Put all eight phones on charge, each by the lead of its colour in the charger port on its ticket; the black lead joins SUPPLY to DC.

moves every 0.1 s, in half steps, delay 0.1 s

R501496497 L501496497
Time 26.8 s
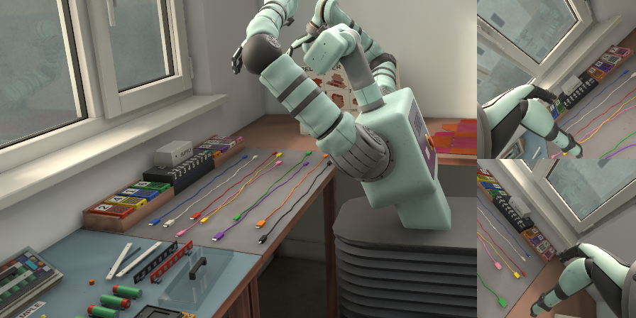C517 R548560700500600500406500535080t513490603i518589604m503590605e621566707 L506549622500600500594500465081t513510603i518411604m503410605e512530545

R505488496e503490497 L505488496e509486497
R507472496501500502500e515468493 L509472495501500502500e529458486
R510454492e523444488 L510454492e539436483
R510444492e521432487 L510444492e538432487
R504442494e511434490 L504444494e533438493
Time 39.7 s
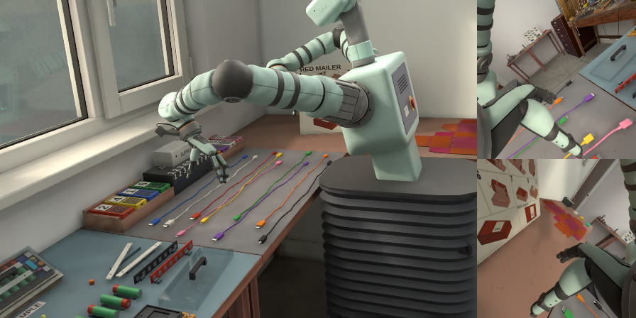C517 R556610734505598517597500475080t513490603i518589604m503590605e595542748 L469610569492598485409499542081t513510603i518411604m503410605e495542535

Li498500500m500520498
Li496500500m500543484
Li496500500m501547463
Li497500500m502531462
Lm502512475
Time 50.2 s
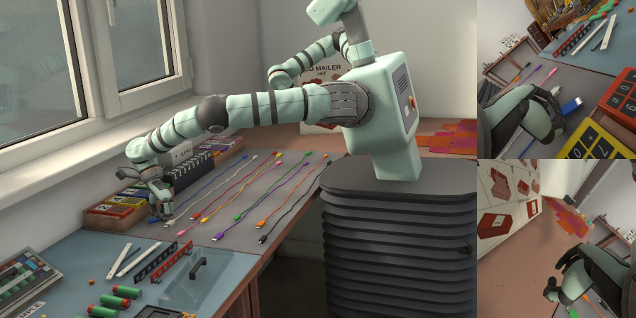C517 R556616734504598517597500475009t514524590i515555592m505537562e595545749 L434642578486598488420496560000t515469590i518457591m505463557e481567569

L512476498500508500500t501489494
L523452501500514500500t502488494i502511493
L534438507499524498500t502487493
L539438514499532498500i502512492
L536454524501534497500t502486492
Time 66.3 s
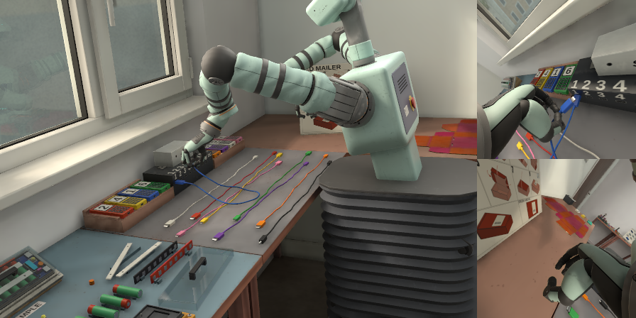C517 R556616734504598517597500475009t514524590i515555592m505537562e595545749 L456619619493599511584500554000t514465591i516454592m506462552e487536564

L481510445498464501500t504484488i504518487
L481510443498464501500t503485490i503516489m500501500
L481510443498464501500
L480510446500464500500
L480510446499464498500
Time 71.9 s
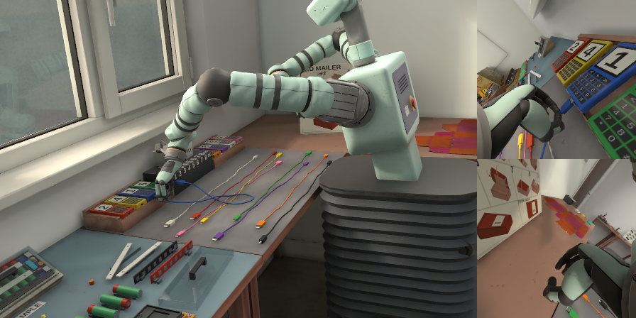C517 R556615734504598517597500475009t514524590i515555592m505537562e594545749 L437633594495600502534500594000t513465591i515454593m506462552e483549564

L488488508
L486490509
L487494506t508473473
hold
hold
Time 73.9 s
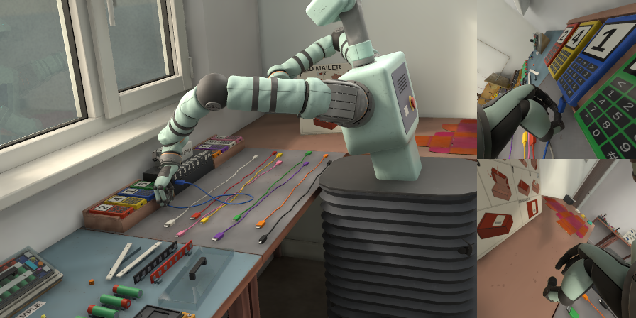C517 R556616734504598517597500475009t514524590i515555592m505537562e595545749 L438637594510599496534500594000t513464591i516454593m506462552e482553569

L515496493505500509500
L508496497t506476479i506524478
Lt505479482i505522481
Lt504482486i504519485m500500499
Lt504484489i504517488
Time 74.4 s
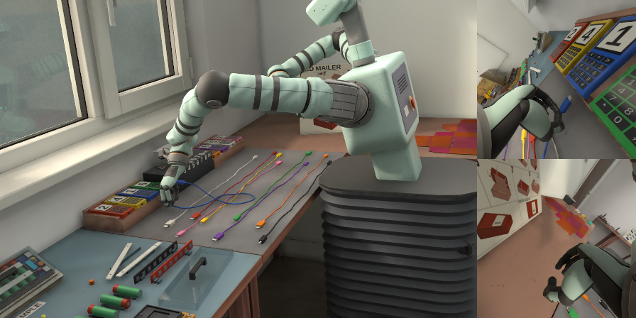C517 R556616734504598517597500475009t514524590i515555592m505537562e595545749 L441637593503600499534500594000t513465592i516455593m506462552e483551564

L503498497
hold
hold
hold
hold
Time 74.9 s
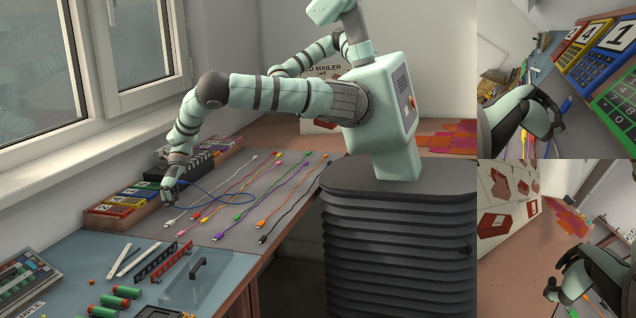C517 R556615734504598517597500475009t514524590i515555592m505537562e595545749 L441637592504600499534500594000t513466592i516455593m506462552e483551564

hold
hold
hold
hold
hold
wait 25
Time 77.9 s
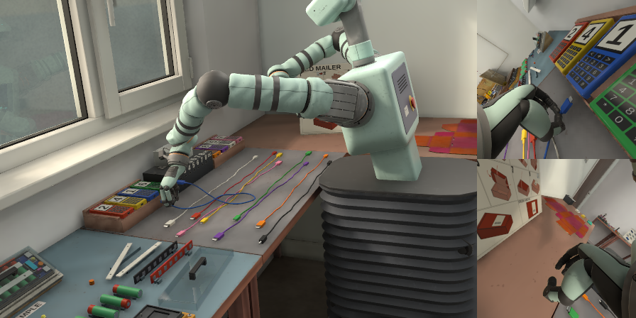C517 R556616734504598517597500475009t514524590i515555592m505537562e595545749 L441637592504600499534500594000t513466592i516455593m506462552e483551564

hold
hold
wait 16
L504500499503500509500
L505506496506500519500
L504510494508500525500
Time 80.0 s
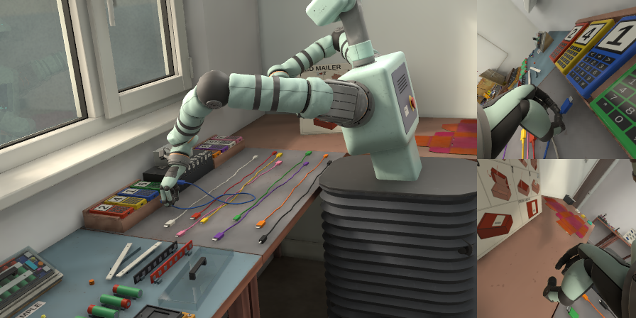C517 R556616734504598517597500475009t514524590i515555592m505537562e595545749 L441637593501600500534500594000t513466592i516455593m506462552e483551564

L505510496508500525500
L504512499506500517500
L504514499503500508500
hold
Lt504482487i504517487m500500501
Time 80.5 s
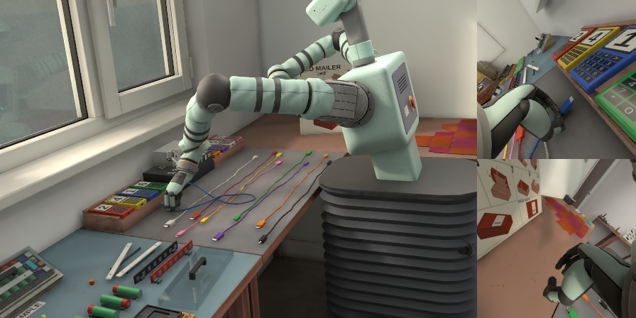C517 R556615734504598517597500475009t514524590i515555592m505537562e595545749 L441641592484598505534501594000t513466592i516455593m506462552e483552560

Lt505479484i505520484
Lt506477481i506522481
Lt506474478i506523478
Lt507472475i507525475
L502498499t507472473i507526473
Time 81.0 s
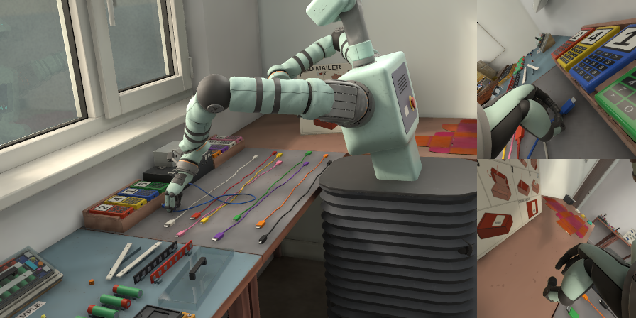C517 R556616734504598517597500475009t514524590i515555592m505537562e595545749 L441641592484598505535501594000t513466592i516456593m506462552e483552560

hold
hold
hold
hold
hold
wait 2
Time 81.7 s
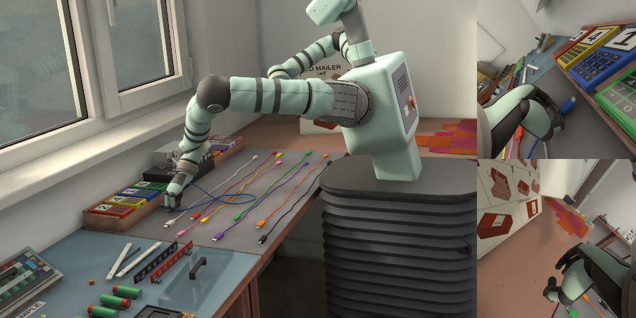C517 R556616734504598517597500475009t514524590i515555592m505537562e595545749 L441641592484599505534501594000t513465592i516455593m506462552e483552560

hold
L503500497t506476478i506523478m500501501
Lt503490491i503510490m500502505
L503502497500502500500t502506499i500496498m500500506
Lt501510499i499491499m500501508
L501498497503500501500t501511500i499490500
L499496498t500510500i499493501
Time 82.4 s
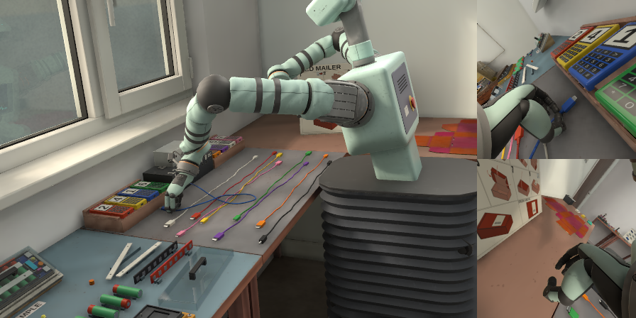C517 R556616734504598517597500475009t514524590i515555592m505537562e595545749 L441642592484599506535501594000t515468590i516452591m506463558e483553560

Lt500507500i499498500m500500502
Lt500502500i500501500
L502496499t500498500
hold
hold
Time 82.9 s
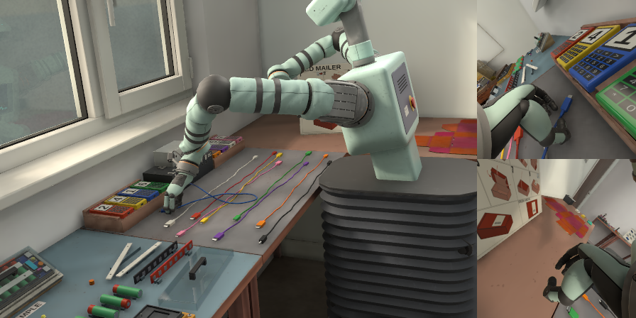C517 R556616734504598517597500475009t514524590i515555592m505537562e595545749 L441642592483598506535500594009t515477590i515446591m506464562e483553559

hold
Lt500499500
hold
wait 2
L500496500500488500500
L500496500499474498500
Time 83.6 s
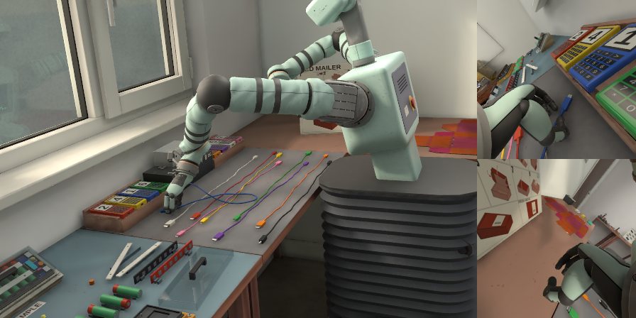C517 R556615734504598517597500475009t514524590i515555592m505537562e595545749 L441642592483598506534500594007t515475590i515447591m506464562e483553559

L501496502499466498500
L501496502502466499500
L501496502502466499500
L499496503500466500500
L498496501500468500500
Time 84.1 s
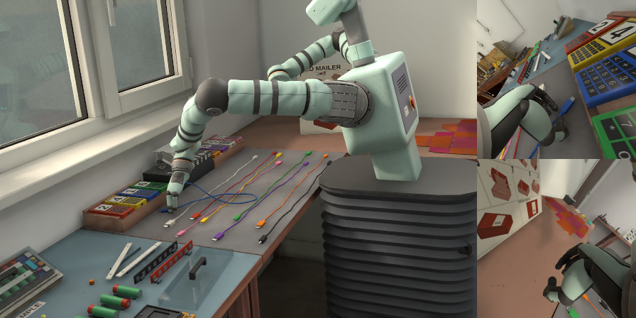C517 R556616734504598517597500475009t514524590i515555592m505537562e595545749 L441641593483599501503499600007t515475590i515447591m506464562e482555565

L500496500500470500500
L500496500500482500500
hold
hold
hold
hold
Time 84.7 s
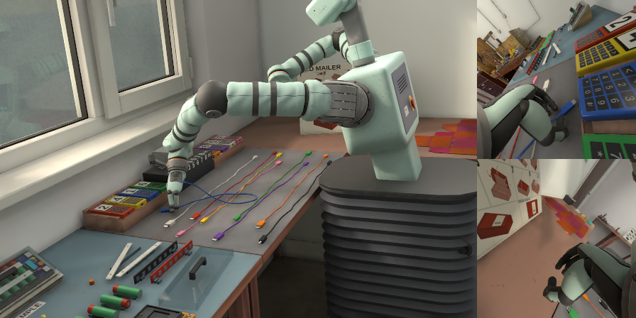C517 R556615734504598517597500475009t514524590i515555592m505537562e595545749 L440641593483599498485499599007t515475590i515447591m506464562e481557568

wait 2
L501504497501494502500
L501508497501490502500
L502504499501492502500
hold
Lt500500501i500500501
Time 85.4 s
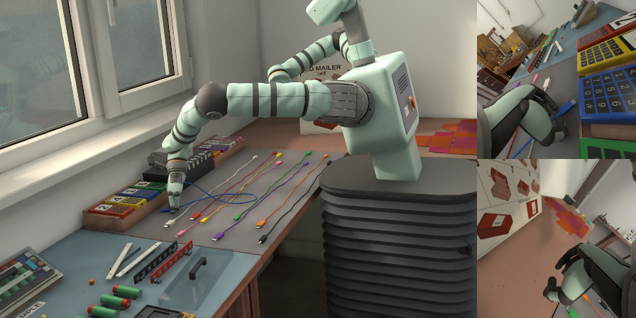C517 R556615734504598517597501475009t514524590i515555592m505537562e595545749 L440642593482598498481499598007t515474590i515447591m506464562e481558569

hold
Lt500499501i500502501
L501502497t500496501i500504501
hold
Li500505500
Lt500497500i501505500
Li501505500
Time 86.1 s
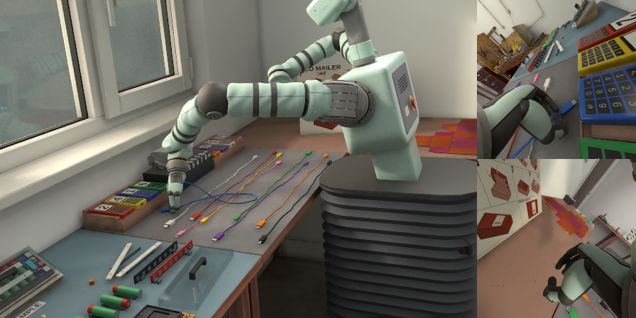C517 R556616734504598517597500475009t514524590i515555592m505537562e594545749 L440642593482598498480499598001t515471590i515451591m506464562e481558569

Li501505500
Lt500497500i500504500
Li500504500
Lt500496498i500504498
Lt502484490i503515489m500500498
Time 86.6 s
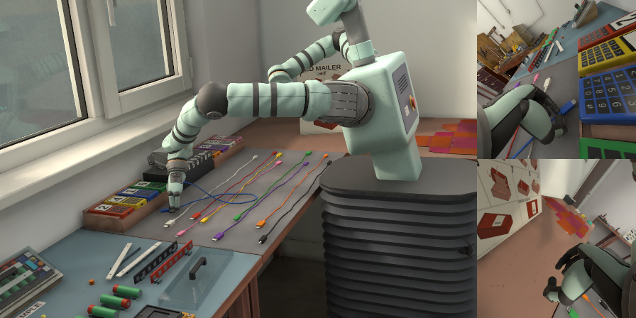C517 R556616734504598517597501475009t514524590i515555592m505537562e595545749 L440642593482598498480499598000t515470590i516455592m506464562e481558569

Lt504475481i506523479m500500497
Lt505474479i507523478
Li506523478m500500497
Lt504474478i506524477m500500497
hold
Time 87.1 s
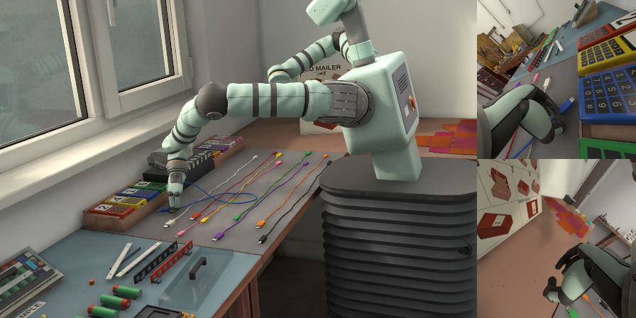C517 R556616734504598517597500475009t514524590i515555592m505537562e595545749 L440642593482598498480499598000t515467589i516456590m506464559e481559569

Lt505474478m500500497
L501500497500502500500
L503490497500512500500
L505478496502522499500t505474477i507525476m500500498
L505472496502526499500
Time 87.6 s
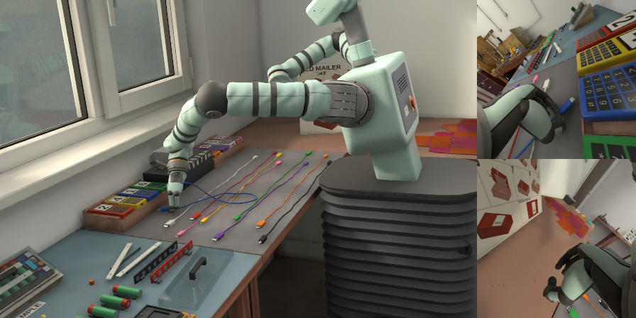C517 R556616734504598517597500475009t514524590i515555592m505537562e595545749 L440641593482598499486499599000t515467590i516456591m506464555e481558568

L504470494499528498500
L501474496499530496500t505474477m500499498
L497480497499530496500
L497484497498530494500t504476481i506524479
L497484497498530494500t503479484i505521483m500499498
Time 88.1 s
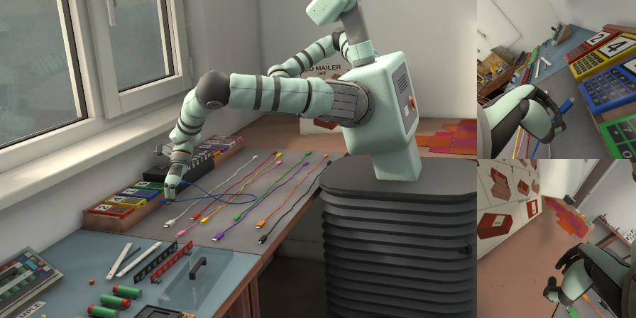C517 R556615734504598517597500475009t514524590i515555592m505537562e595545749 L440635592485599503514499599000t515466590i516456591m506463553e483551563

L497486497498528494500t502482488i504519487
L497486497499524496500t502485491i504515490
L497490499497516499500
hold
L502498499500500500500t502484490i504515489m500500501
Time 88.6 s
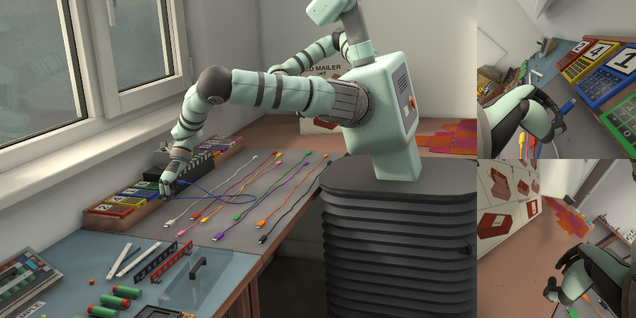C517 R556615734504598517597500475009t514524590i515555592m505537562e595545749 L439632592490599504535500594000t515468591i516456592m506462551e484547560

hold
hold
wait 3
L497498503498506494500
L490496508497512491500
L489496506498508494500
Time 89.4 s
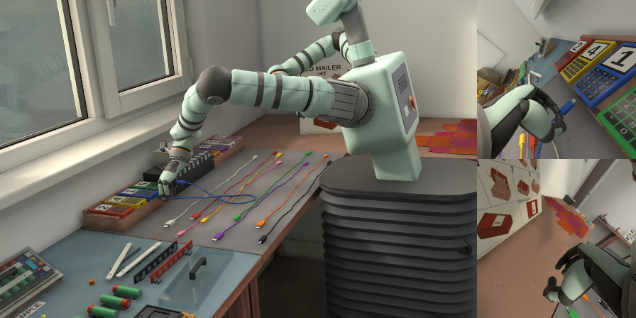C517 R556615734504598517597500475009t514524590i515555592m505537562e595545749 L439633593493600503537500593000t515468591i516456592m506462552e484547560

L492496503
L494496502
L494496502
hold
L498498501t502485491i503514490m500501501
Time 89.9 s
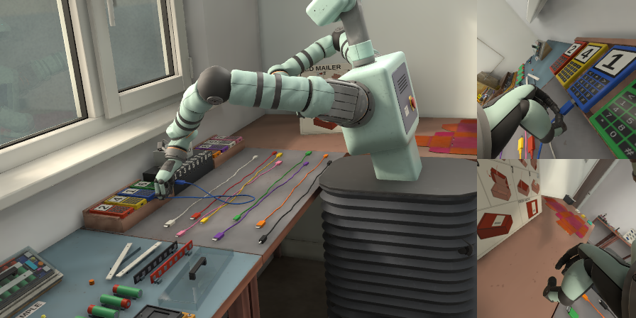C517 R556615734504598517597501475009t514524590i515555592m505537562e595545749 L437632594495600503539500592000t515468591i516456592m506462552e483548562

Li503515489m500501502
Lt502484490
Lt502486491i503514490m500500502
Lt502485491m500500502
Li503515489m500500502
Lt502484490
Li503516488
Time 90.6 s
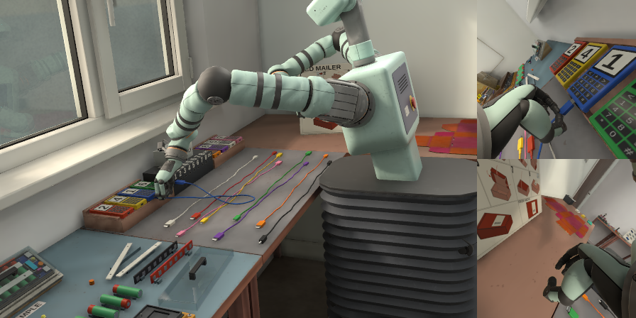C517 R556615734504598517597500475009t514524590i515555592m505537562e594545749 L437632594494600503539500592000t515468591i516456592m506463556e483548562

L492496503
L487494504t503483489i504517487
L485494505
L484496508t504482488i504517486
hold
Lt505481487i504518485
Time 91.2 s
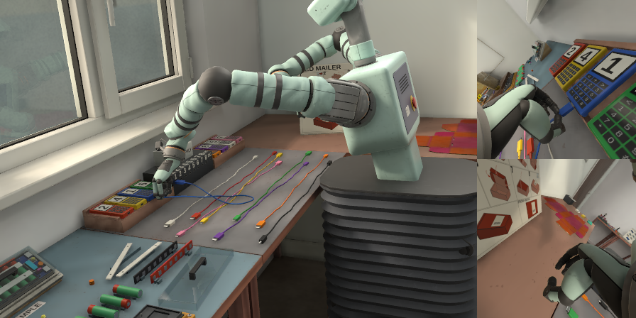C517 R556615734504598517597501475009t514524590i515555592m505537562e594545749 L435632594494600503539500592000t512467591i516456592m506463556e483549564

hold
L493496504500502500500t506480486i505519484
hold
Lt506479485i505520483
hold
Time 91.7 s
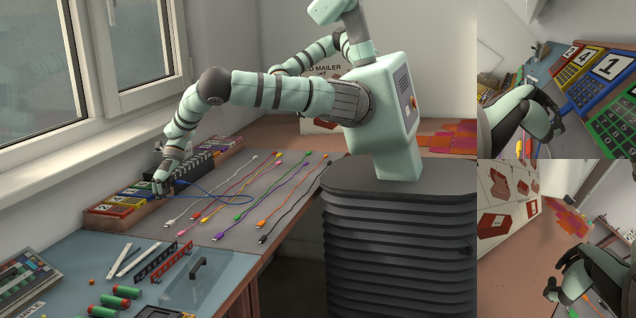C517 R556615734504598517597501475009t514524590i515555592m505537562e594545749 L435632594495600502540500592000t512467591i516456592m506463556e483549564

Lt506478484i505521482m500500499
hold
L498496501t505485489i504514488m500500501
L502498499t503498496i501501496m499499503
L502498499t502508500i499490499m499501506
Lt502510501i499489500m500500504
L502492499t501510502i498489501m500500502
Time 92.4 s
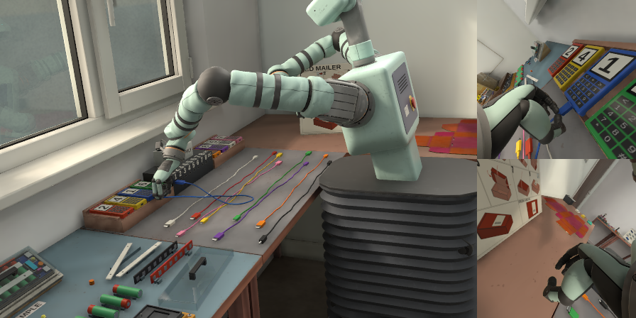C517 R556616734504598517597500475009t514524590i515555592m505537562e594545749 L435632594495600503540500592000t514468589i516454591m505463558e483548563

L505486496t501507500i499494500m500500502
R499496496 L514466491500498500500t500502500i499499500
R496498493500502500500 L521450489500494500500t500499500i500501500
R480502484 L520460485501482502500t500498500m500500501
R464506474500504500500 L515478482501468502500
